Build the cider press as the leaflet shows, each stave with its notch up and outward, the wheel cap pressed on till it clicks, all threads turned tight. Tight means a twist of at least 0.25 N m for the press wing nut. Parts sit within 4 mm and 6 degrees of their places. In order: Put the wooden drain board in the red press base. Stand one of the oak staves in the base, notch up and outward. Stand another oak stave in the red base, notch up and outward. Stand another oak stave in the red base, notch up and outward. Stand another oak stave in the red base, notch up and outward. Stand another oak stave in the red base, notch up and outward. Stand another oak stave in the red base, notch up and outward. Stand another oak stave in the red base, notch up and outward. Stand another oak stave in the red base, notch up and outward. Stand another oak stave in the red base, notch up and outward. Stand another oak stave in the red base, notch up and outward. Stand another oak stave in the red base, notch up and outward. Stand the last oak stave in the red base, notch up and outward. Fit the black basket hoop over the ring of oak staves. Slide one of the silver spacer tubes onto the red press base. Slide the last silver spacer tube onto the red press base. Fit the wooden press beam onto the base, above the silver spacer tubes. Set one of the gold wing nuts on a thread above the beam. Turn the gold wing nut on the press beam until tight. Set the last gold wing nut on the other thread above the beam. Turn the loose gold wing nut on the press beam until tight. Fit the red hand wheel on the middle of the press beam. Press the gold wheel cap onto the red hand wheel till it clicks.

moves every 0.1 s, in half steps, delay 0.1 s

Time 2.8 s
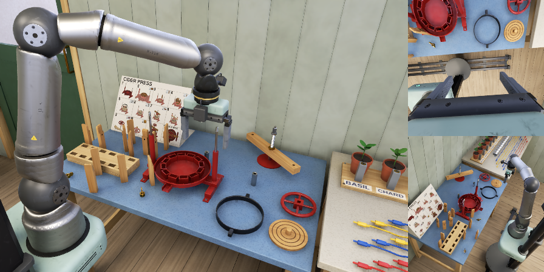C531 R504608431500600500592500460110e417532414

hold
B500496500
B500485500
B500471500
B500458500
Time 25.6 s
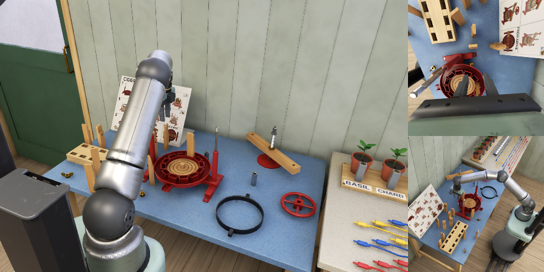C531 R454649547500600500545500590034e463573459

R410544549
R427556541502502501500
R455560525
R480554511
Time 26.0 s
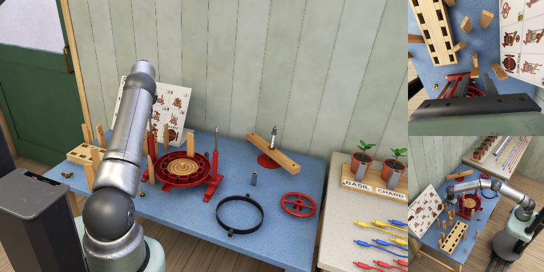C531 R438661555500600500546500589034e453586467

R494534504
R499518502
hold
hold
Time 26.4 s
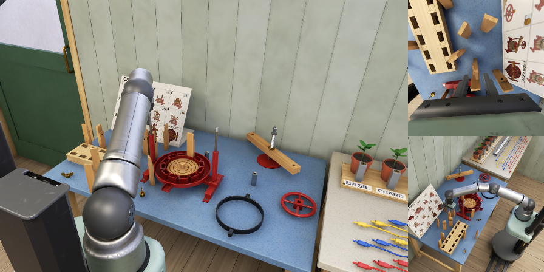C531 R437666556500600500546500589034e452589468

hold
R503518499
R503538499
R503546499
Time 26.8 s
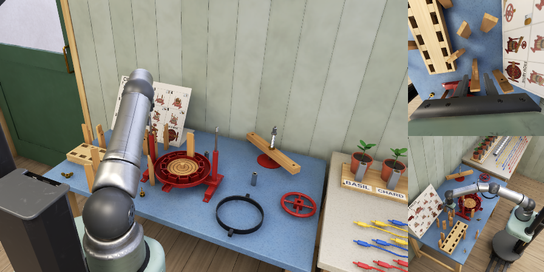C531 R437670555500600500546500589034e453590469

R502540501
R500526500
R500514500500502500466
hold
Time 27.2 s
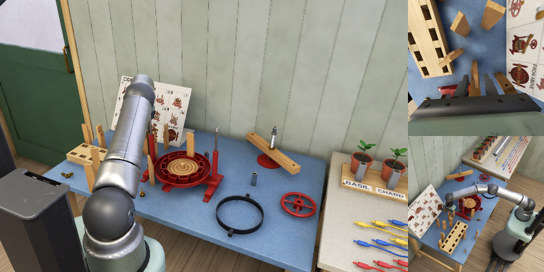C531 R438676555500600500547500588029e453593470

hold
hold
R500496500
R500474500
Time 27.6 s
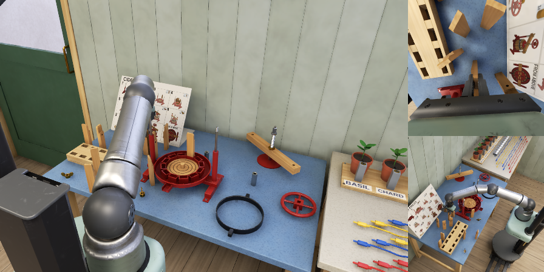C531 R438676555500600500547500588009e453592470

R498448495
R491422475500498500500
R482408449
R478408424
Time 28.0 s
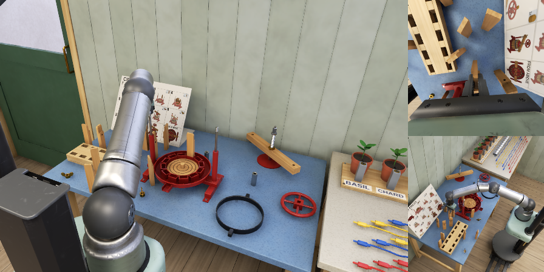C531 R436660550500600501546499589009e454579463

R478418408498498499500e513394427
R486428399
R495434394498498499500
R509440391497498501500
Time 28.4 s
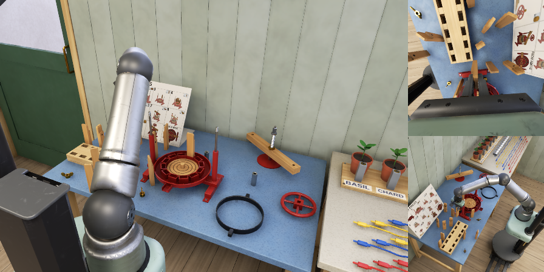C531 R433644528501600501545499589009e456556445

R526446392497496501500
R550456395
R569468403500496500500
R590484419
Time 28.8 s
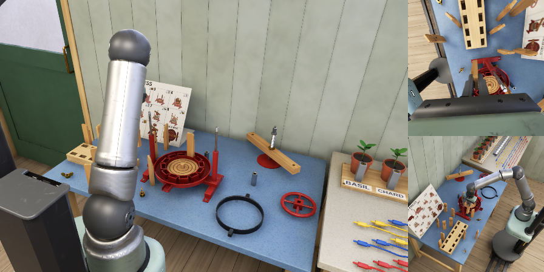C531 R441635508500600501543499590009e459541423

R603500435497498501500
R610522450497496501500
R607542462
R584564476
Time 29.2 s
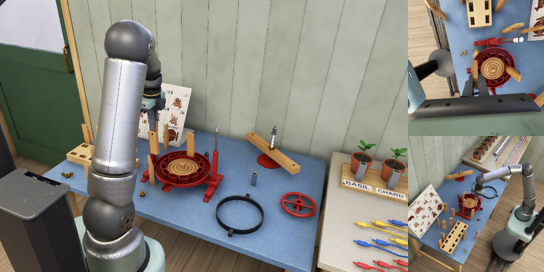C531 R467638494499600500541500591009e464537414

R559580488
R530574495
R510556498
R501530498
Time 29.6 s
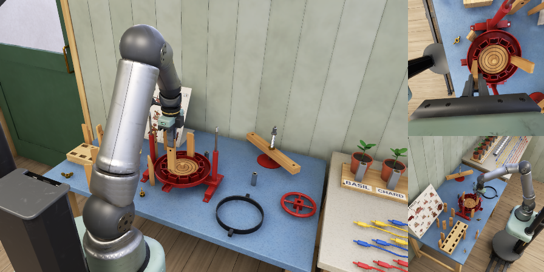C531 R475653492499600500541500591009e470541420

R500514500
hold
hold
hold
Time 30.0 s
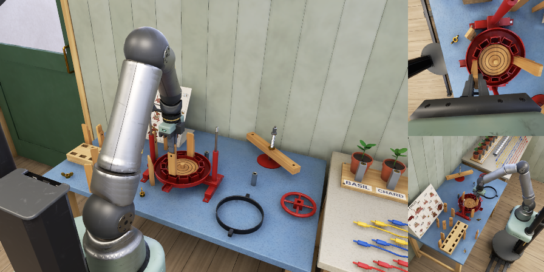C531 R475656492500600500541500591009e470542420

R503502499500498500500
R503508499
R503512499
R500514500
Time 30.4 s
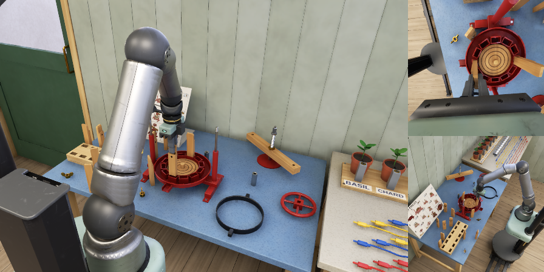C531 R475657492500600500540500592009e471542421

R500516500
R500520500
R500524500
R500526500
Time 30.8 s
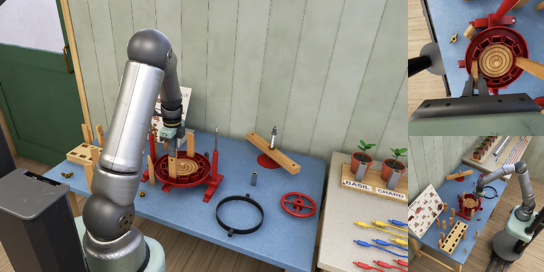C531 R475662492500600500540500592009e472544424

R500518500
hold
hold
R500500500500500500513
hold
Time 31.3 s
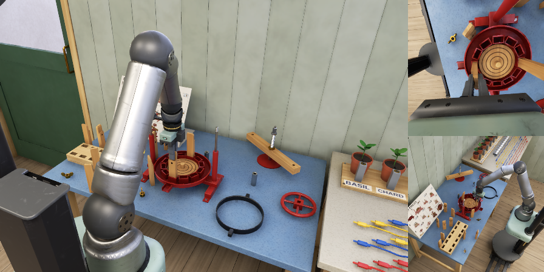C531 R475664492500600500540500592009e472544425

hold
hold
R500496500
R498476499
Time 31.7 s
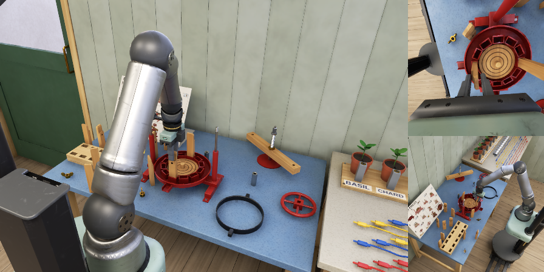C531 R475663492500600500540500592022e472544425

R492452499500500500512
R468432498500496500500
R441422497500490500500
R411432495500486500500
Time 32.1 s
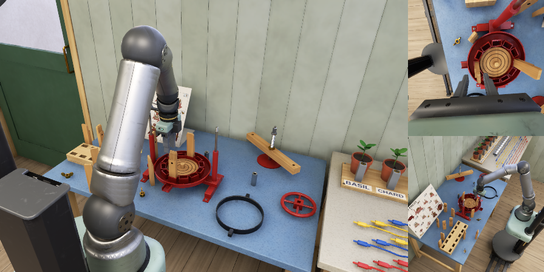C531 R468650491500600500536500593034e467539417

R394450495500486500500
R385468495498484499500
R381482494498484499500
R381494494500484500500
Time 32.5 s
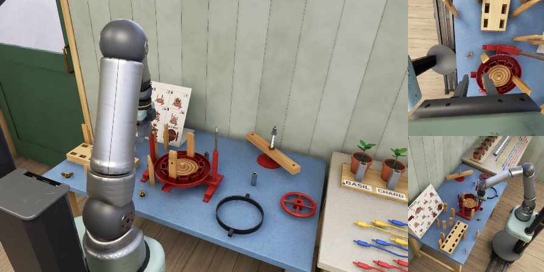C531 R443642490501600500525500597034e458537414

R381502494499482502500
R381510494499482502500
R383520494500484500500
R386534493502484501500
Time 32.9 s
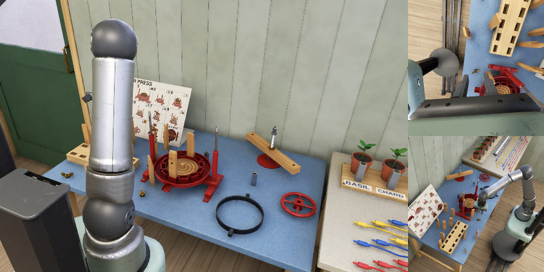C531 R414645488501600500511500599034e452538419

R390546493502484501500
R406560496499488502500
R428572496499490502500
R460570498
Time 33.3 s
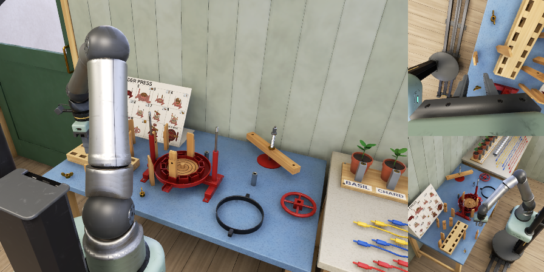C531 R396657487500600500502500600034e444545431

R483556499
R496536500
R500518500500498500500
R501506498
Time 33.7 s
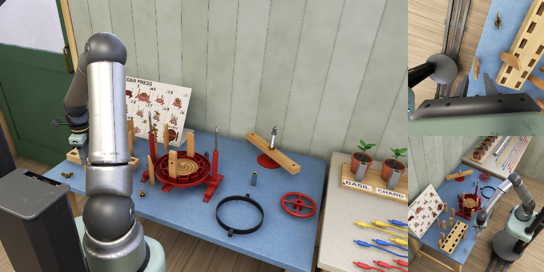C531 R394666486500600500501500600034e442549437

hold
R500500500
hold
R500504500
R500520500
R502536501
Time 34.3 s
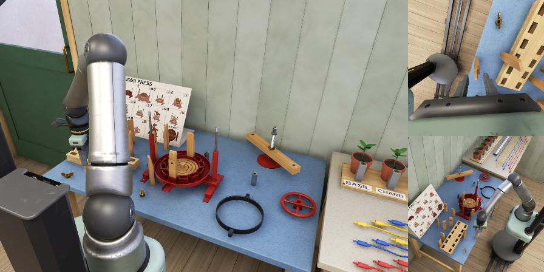C531 R394667486500600500501500600034e442550438

R502542501
R500540500
R500526500
R502514501502500501466
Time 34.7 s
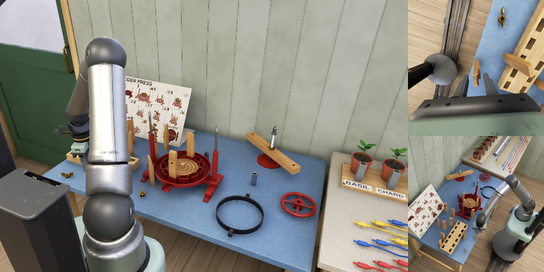C531 R394675486500600499501501600034e440553442

hold
hold
hold
R500496500
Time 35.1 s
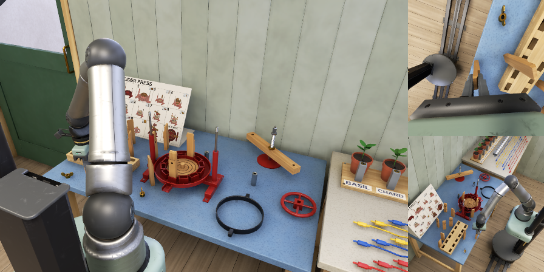C531 R394676486500600500501500600009e440553442

R500476500
R502450501
R515422500
R534402501
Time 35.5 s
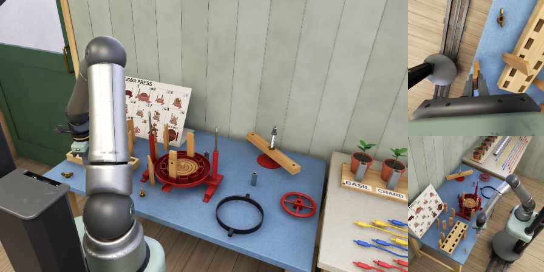C531 R395669486500600501501499600009e443548436

R560404506498498499500
R580414510
R593428515498496499500
R603440519500496500500
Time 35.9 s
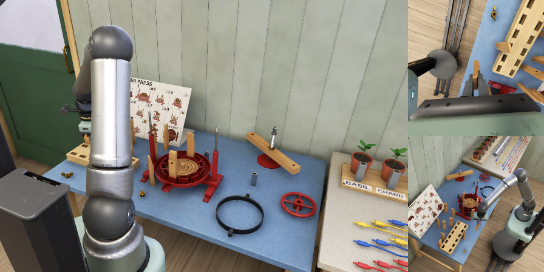C531 R412646489500600500499500600009e452540423

R608452528500496500500
R610462533
R609472539500496500500
R609478545500494500500
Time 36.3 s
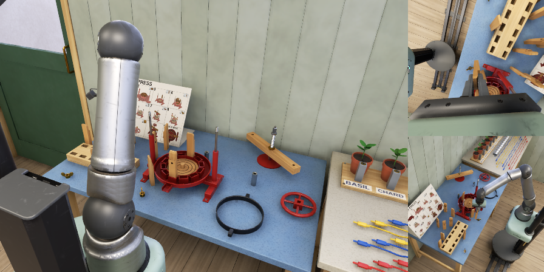C531 R433638495500600500497500600009e459539418

R608486554501496498500
R605494559501496498500
R600502566500496500500
R598512571500496500500
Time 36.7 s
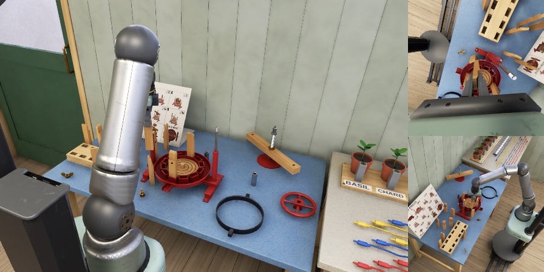C531 R457635507500600500493500600009e469544426

R592526575501496498500
R583538571501496498500
R565556562
R547568548
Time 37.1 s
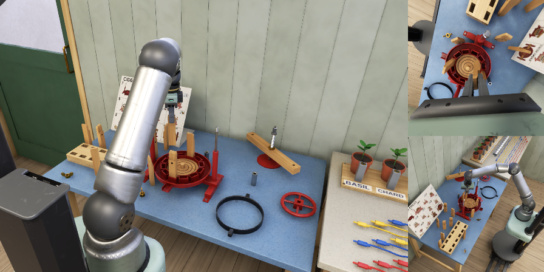C531 R478644525500600499489501599009e478557440

R523564527
R505550509
R497530501
R497512501
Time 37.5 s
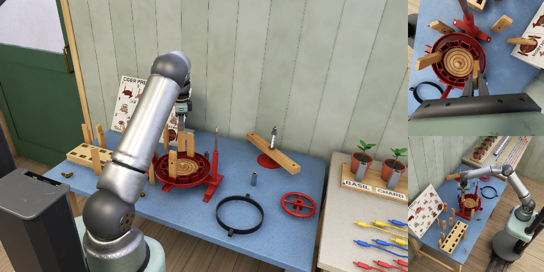C531 R481655529500600500489500599009e480563445

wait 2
R500500500
hold
R500500500500498500500
R500504500
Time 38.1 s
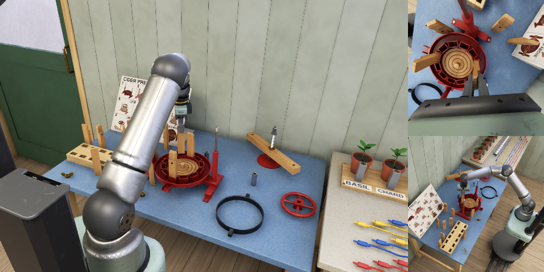C531 R481655529500600500489500599009e480563445

R502508501
R502512501
R500514500
R500516500
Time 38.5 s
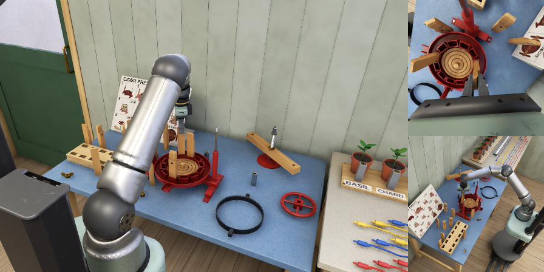C531 R481658529500600500489500599009e481564446

R500518500
R500524500
R500526500
R500518500
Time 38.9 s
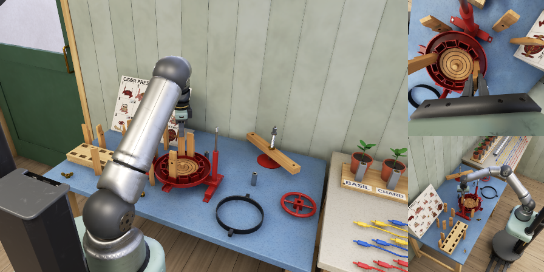C531 R481662529500600500489500599009e481566447

hold
hold
R500500500500500500513
hold
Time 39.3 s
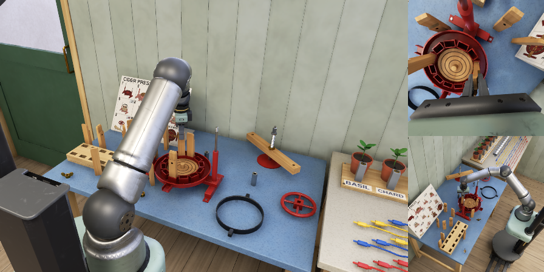C531 R481664529500600500489500599012e481566447

hold
hold
R500494500
R497474501
R496448500500500500512
